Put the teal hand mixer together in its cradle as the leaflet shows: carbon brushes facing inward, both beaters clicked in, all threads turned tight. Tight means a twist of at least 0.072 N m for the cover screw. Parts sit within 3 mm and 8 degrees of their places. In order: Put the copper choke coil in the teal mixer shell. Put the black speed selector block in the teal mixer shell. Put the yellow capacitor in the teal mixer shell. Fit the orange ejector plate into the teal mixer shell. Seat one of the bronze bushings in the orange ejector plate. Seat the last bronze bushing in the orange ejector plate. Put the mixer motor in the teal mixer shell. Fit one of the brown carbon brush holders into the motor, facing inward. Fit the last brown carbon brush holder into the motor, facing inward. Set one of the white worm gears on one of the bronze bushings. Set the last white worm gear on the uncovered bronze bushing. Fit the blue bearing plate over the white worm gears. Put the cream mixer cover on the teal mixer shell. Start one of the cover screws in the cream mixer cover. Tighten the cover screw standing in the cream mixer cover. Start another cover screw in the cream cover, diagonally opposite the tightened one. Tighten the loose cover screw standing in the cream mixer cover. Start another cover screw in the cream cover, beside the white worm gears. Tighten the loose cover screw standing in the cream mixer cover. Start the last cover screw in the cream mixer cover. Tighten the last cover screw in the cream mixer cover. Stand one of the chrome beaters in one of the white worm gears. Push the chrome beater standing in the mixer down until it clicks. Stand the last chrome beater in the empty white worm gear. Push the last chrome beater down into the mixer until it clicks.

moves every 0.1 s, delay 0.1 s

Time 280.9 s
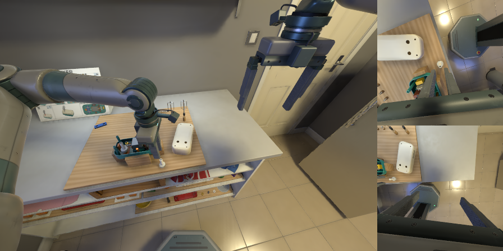C544 R556556327500600500600500499128e633507295 L469609323500600500499500400027e385538324

hold
L501507499
L503516499
L503525498
L502530499
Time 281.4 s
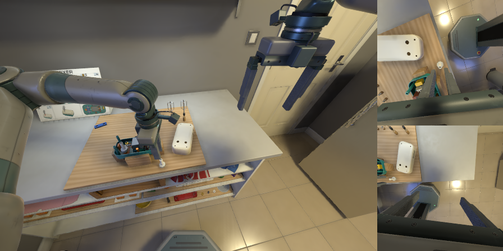C544 R556556327500600500600500499128e633507296 L470612323500600500499500400027e385541324

L501529499
L500527499
L500521499
L500515499e501508501
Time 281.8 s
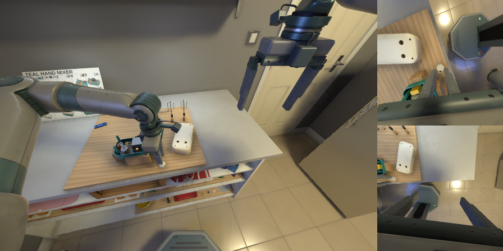C544 R556556327500600500600500499128e633507295 L470622323500600500499500400027e386547325

L500509498
hold
hold
L499500499500500500473
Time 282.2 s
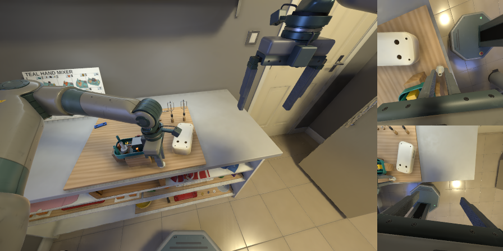C544 R556556327500600500600500499128e633507295 L470625323500600500499500400027e386548325

hold
hold
hold
L500499499
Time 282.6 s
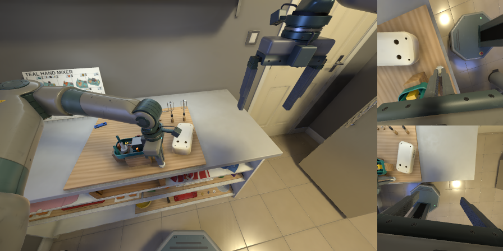C544 R556556327500600500600500499128e633507295 L470625323500600500499500400010e386548325

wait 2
L500490499
L500480499
L500467499
L499456499
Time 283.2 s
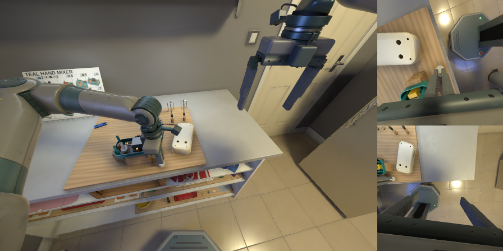C544 R556556327500600500600500499128e633507295 L470618323500600500499500400010e386545325

L497446500
L494439502
L484439505
L472443510
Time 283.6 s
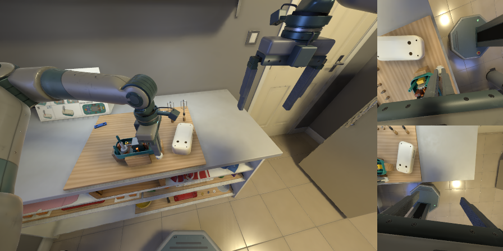C544 R556556327500600500600500499128e633507295 L468602324500600501499501400010e384534322

L459453515e465480470
L449463520e459489466
L442475523e457498464
L440484524
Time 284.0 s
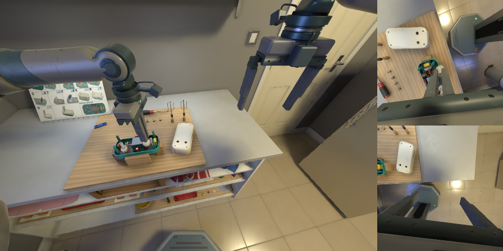C544 R556556327500600500600500499128e633507296 L454589330501600500499500400010e371529312

L441493524
L445499522
L453505518
L461509515
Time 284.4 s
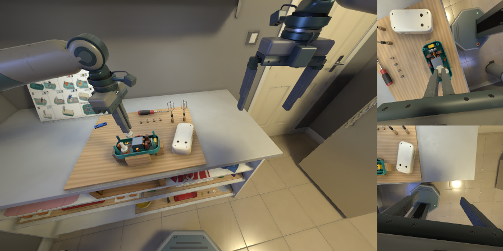C544 R557556327500600500600500499128e633507296 L435589338501600500499500400010e360533302

L473513510
L483514506
L492511503
hold
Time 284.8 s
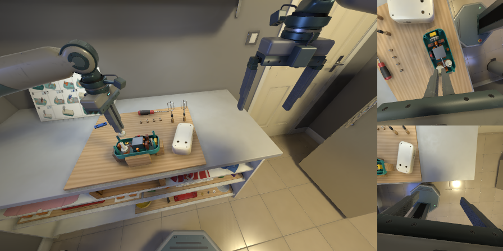C544 R557556327500600500600500499128e633507296 L430592340500600500499500400010e357537298

hold
L500500499
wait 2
L500507499
L500515499
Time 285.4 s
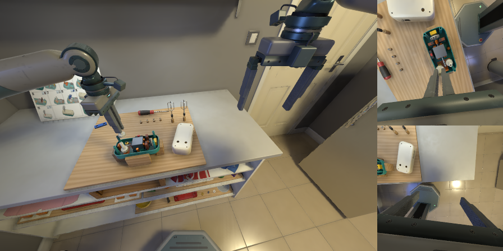C544 R556556327500600500600500499128e633507296 L429593341500600500499500400010e356538298

L501521498
L500521498
L500518499e500507501
L500515499e499505500
